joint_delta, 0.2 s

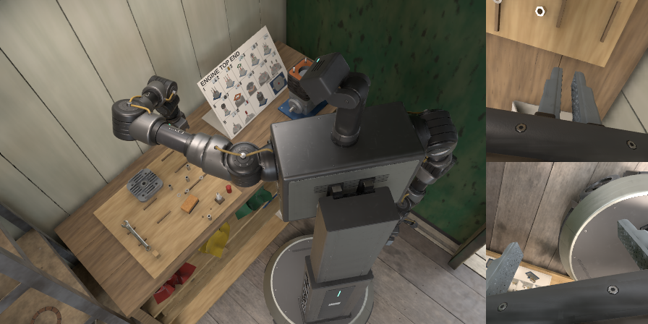R joints 17 27 -123 57 0 -25 -136, 106 -322 538, 0 0 -100, -97 26 0, 110. L joints 99 60 -124 93 -64 3 75, 481 498 1006, 0 0 -100, 74 67 0, 13. Torso joints 892. Base. Camera -506 262 2332, 52 0 -85, -15 -99 -9

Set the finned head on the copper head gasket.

R501502500505500497500500 L481563495469516498400500 T499 B500500500
